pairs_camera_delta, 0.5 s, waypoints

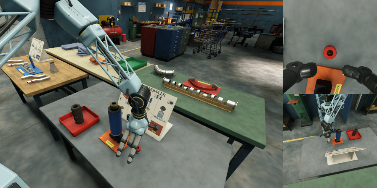R -21 247 700, -5 84 54, -48 45 -75, 44, tips 0 -35 158, 30 124 158, 0 33 160, -30 125 157. Base. Camera 702, 4 -84 -54

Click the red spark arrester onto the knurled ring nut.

position x=+1 y=+58 z=+33 rotation rx=+0.5 ry=+0.8 rz=-0.3 grip=+1 thumb thumb_x=+0 thumb_y=+0 thumb_z=+0 index index_x=+0 index_y=+2 index_z=-1 middle middle_x=+0 middle_y=+0 middle_z=+0 ring ring_x=+0 ring_y=-1 ring_z=+0 | base forward=+0 left=+0 turn_left=+0.0
